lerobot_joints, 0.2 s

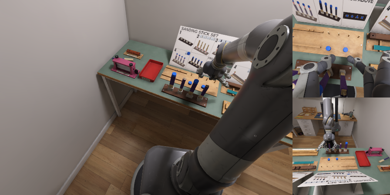R joints 17 13 3 115 -8 30 82, 622 -143 146, 42 -10 -90, -24 -97 0, 34, tips 0 -30 176, 30 122 159, 0 28 178, -30 125 157. Torso joints 712. Base. Camera 12 166 714, 57 8 -82, 13 -99 0
{"j1.pos": 17.4, "j2.pos": 13.3, "j3.pos": 3.3, "j4.pos": 115.1, "j5.pos": -8.3, "j6.pos": 30.0, "j7.pos": 82.2, "grip.pos": 22, "thumb_x.pos": 0.0, "thumb_y.pos": -29.7, "thumb_z.pos": 176.0, "index_x.pos": 30.3, "index_y.pos": 122.1, "index_z.pos": 159.3, "middle_x.pos": 0.0, "middle_y.pos": 27.6, "middle_z.pos": 177.6, "ring_x.pos": -30.3, "ring_y.pos": 124.8, "ring_z.pos": 156.6, "t1.pos": 711.6, "forward.pos": 0.0, "left.pos": 0.0, "turn_left.pos": 0.0}

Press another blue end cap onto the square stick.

{"j1.pos": 17.6, "j2.pos": 19.4, "j3.pos": 2.1, "j4.pos": 113.1, "j5.pos": -7.1, "j6.pos": 24.8, "j7.pos": 84.3, "grip.pos": 22, "thumb_x.pos": 0.0, "thumb_y.pos": -29.7, "thumb_z.pos": 176.1, "index_x.pos": 30.3, "index_y.pos": 126.1, "index_z.pos": 155.4, "middle_x.pos": 0.0, "middle_y.pos": 27.4, "middle_z.pos": 177.6, "ring_x.pos": -30.3, "ring_y.pos": 125.3, "ring_z.pos": 156.8, "t1.pos": 711.6, "forward.pos": 0.0, "left.pos": 0.0, "turn_left.pos": 0.0}
